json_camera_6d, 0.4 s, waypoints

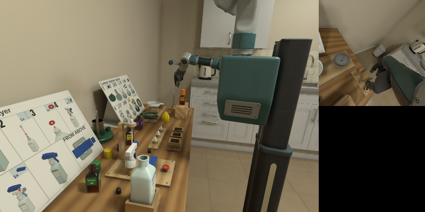R 134 -160 1393, -3 96 27, -24 -27 93, 15, tips 15 26 124, 15 68 125, 7 44 74, -10 40 66, -21 39 60. Base. Camera 420, 3 -96 -27
{"arm": {"position": [0.134, -0.160, 1.393], "rotation": [-0.970, 0.036, -0.240, -0.241, -0.271, 0.932], "gripper": 0.015, "thumb": [0.015, 0.026, 0.124], "index": [0.015, 0.068, 0.125], "middle": [0.007, 0.044, 0.074], "ring": [-0.010, 0.040, 0.066], "little": [-0.021, 0.039, 0.060]}, "base": [0.000, 0.000, 0.000]}

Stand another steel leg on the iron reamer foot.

{"arm": {"position": [0.167, -0.152, 1.442], "rotation": [-0.991, 0.005, -0.137, -0.133, -0.277, 0.952], "gripper": 0.014, "thumb": [0.015, 0.026, 0.124], "index": [0.015, 0.067, 0.125], "middle": [0.006, 0.043, 0.074], "ring": [-0.010, 0.040, 0.065], "little": [-0.022, 0.039, 0.059]}, "base": [0.000, 0.000, 0.000]}
